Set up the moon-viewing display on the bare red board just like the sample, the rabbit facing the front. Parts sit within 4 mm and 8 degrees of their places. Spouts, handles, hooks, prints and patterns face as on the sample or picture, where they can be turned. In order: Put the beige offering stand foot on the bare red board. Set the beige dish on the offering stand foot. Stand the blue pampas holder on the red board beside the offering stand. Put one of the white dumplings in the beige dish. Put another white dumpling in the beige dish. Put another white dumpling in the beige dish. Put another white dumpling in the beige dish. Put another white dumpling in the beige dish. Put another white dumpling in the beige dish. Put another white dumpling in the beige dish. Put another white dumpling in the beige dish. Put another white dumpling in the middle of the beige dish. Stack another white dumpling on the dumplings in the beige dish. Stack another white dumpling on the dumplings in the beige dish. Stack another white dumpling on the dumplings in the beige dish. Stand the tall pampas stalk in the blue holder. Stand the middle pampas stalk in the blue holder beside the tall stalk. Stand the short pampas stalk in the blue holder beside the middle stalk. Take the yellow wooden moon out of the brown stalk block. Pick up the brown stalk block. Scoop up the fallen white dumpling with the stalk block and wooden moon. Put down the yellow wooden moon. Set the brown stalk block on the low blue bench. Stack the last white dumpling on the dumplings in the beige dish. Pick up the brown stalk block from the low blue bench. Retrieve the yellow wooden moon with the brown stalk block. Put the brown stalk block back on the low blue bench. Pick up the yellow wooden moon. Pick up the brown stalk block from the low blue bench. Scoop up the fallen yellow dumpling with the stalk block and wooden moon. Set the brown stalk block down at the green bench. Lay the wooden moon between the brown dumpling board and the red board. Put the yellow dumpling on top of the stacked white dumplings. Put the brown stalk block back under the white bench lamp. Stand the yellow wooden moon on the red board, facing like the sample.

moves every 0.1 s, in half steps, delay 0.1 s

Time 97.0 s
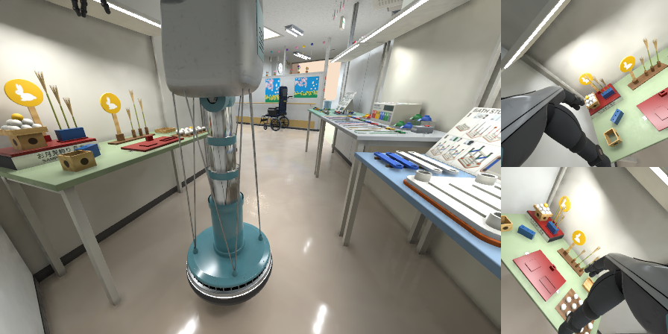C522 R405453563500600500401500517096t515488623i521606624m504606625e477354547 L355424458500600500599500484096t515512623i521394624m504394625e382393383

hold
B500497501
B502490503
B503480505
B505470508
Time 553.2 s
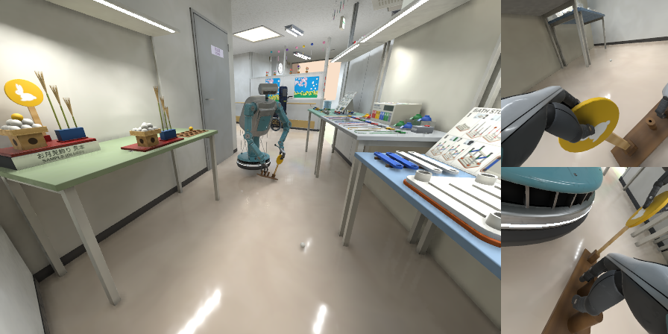C522 R535720761479596485576526559035t517533622i520578629m504587625e491607762 L593690801465588469442505581003t514462624i521443625m504444625e621594874

Rt502523491i500476490m500472496
Rt501516494
Rt500508498i500493497
Rt500506498i500493498m500494499 L500500500500500500500
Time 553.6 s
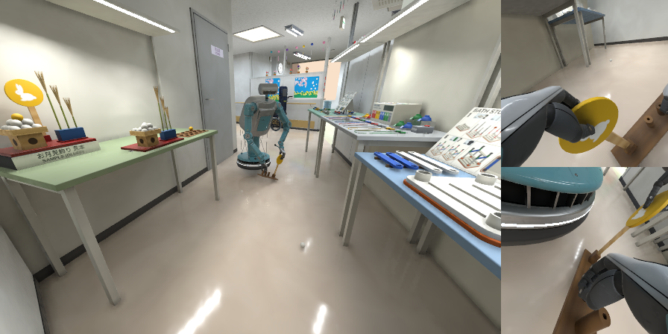C522 R534720760478596485576527559000t517552615i520560622m505558621e491607762 L593690801465588469442505581003t515462624i521443625m504445625e621594874

Rt501507498i500492498m500495500
Rt501507497i500491498m500495500
Rt501508496i500490497m500495499
Rt501509496i500488496m500495499
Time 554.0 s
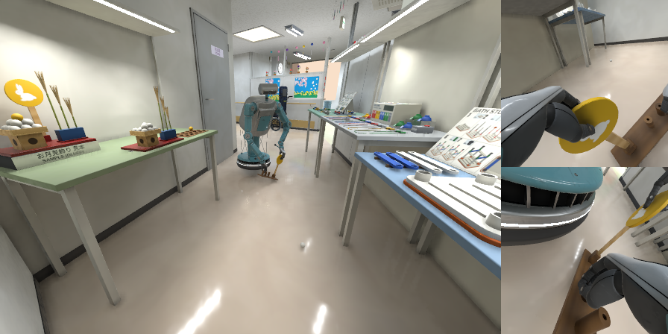C522 R534720760478596484576527559000t517554616i521561623m505554622e491607762 L593690801465588469442505581003t515462624i521443625m504445625e621594874

Rt501508496i500490496
Rt500501500i500494499m500499501
Rt499494502i500499500m500501501
Rt498487505i500504502m500504502
Rt497485505i500506502m499504502
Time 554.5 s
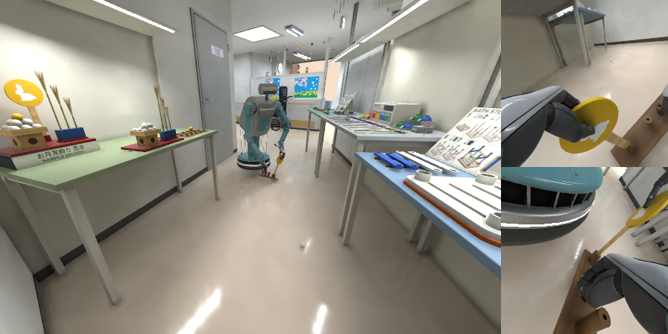C522 R534720760478596484576527559000t517553617i522561624m505552623e491607762 L593690801465588469442505581003t515462624i521443625m504445625e621594874

Rt498490504i500504501
Rt500508497i499493498m500497499
Rt503522490i499484494m501493497
Rt503524488i499483493m501492496
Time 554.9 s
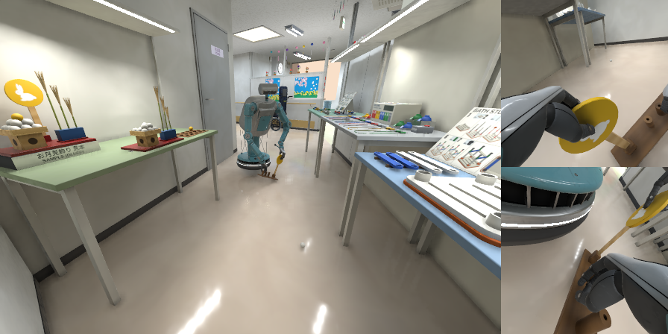C522 R534720760478596485576527559002t515542621i521563625m504555624e491607762 L593690801465588469442505581003t515462624i521443625m504445625e621594874

Rt502516492i499490495m500494497
Rt501506497i499495498m500497498
Rt500499500i500500501m499500500
Rt499491503i501505502m500502501
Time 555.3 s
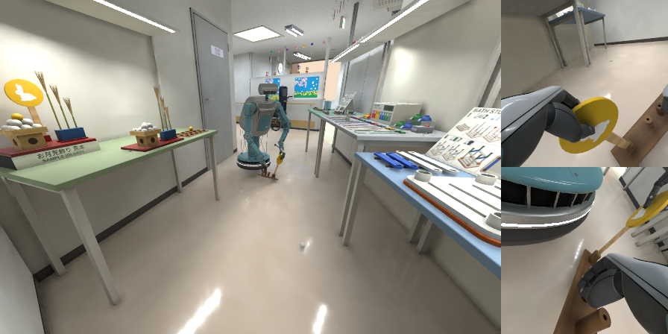C522 R534720760478596484576527559000t516551618i521559623m504552623e491607762 L593690801465588469442505581003t515462624i521443625m504445625e621594874

Rt499488504i501507502m500503502
hold
Rt500501500i500498499m500499500
Rt502517493i499488496m500495497
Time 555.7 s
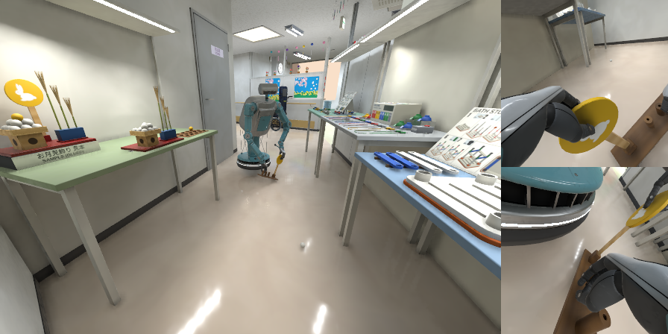C522 R534720760478596485576527559005t515540622i522565625m504555625e491607762 L593690801465588469442505581003t515462624i521443625m504445625e621594874

Rt503526488i499482493m500492496
Rt503520490
Rt501510495i499492497m500496498
Rt500502499i499497499m500499500
